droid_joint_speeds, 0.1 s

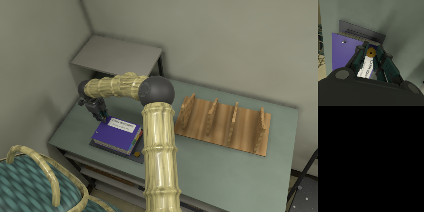R joints 110 -19 58 78 -60 -59 -8, 621 390 119, 2 0 -100, 100 1 2, 23. Torso joints 711. Base. Camera 91 -293 1213, 51 31 -80, 39 -92 -11

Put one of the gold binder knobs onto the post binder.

[-0.01, 0.00, -0.03, 0.01, -0.01, 0.03, 0.01, 1.00, 0.000, 0.000, 0.000, 0.00]
